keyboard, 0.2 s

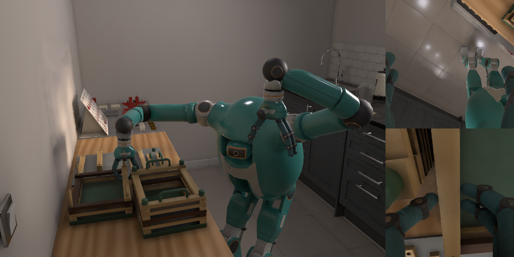R -312 659 1363, -5 100 -3, -97 -6 -23, 27, tips 0 -23 145, 12 21 147, -12 21 147. L 237 383 998, 0 100 0, -73 0 68, 126, tips 0 75 145, 12 -74 147, -12 -74 147. Base. Camera 1552, -1 31 95, 100 2 0

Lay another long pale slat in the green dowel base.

R> z5
